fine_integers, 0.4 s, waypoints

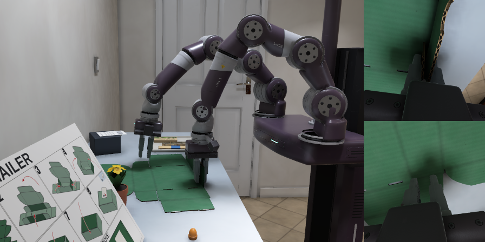R 569 -95 57, 13 1 -99, 99 0 13, 20. L 401 81 23, 0 -1 -100, -100 -1 0, 13. Base. Camera 639 1087 413, -17 -97 -19, -99 17 1
56913,-9498,5728,21554,21599,1481,1955,40143,8131,2306,22273,-22074,181,1305,0,0,0

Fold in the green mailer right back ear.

57313,-13435,5248,21777,22017,695,1955,40065,8165,1245,22187,-22226,62,0,-5,6,0
